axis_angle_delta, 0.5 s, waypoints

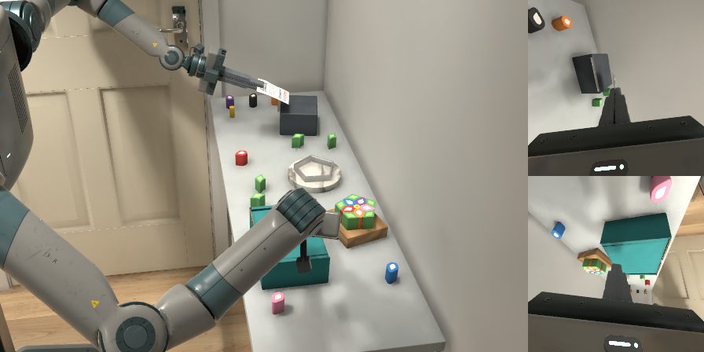R 699 -30 911, 17 69 -71, -97 24 0, 0. L 610 610 931, 94 -7 -32, 32 -2 95, 0. Base. Camera 562 -1091 1777, 3 83 -56, 100 -4 0

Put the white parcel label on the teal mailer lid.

right position: 0.0 0.0 0.0; gripper: 0.1
left position: 0.1 -20.3 0.1; rotation: 0.01 -0.23 0.97 3.6; gripper: 0.0
base: 0.0 0.0 0.0
